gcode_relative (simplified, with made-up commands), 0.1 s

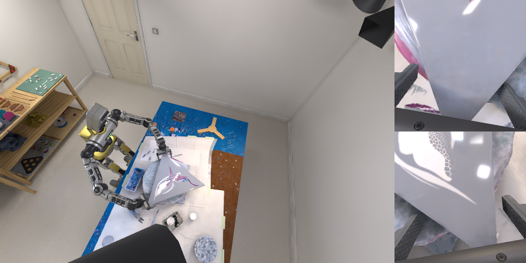R 631 -354 884, 41 49 -77, 77 -64 0, 110. L 595 44 883, 23 -31 -92, -80 -61 0, 110. Base. Camera 986 -613 2489, -9 55 -83, 96 27 7

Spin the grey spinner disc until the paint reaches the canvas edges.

T1 G91 G1 X1.4 Y2.9 Z0.4
T2 G91 G1 X2.4 Y-2.1 Z-0.5
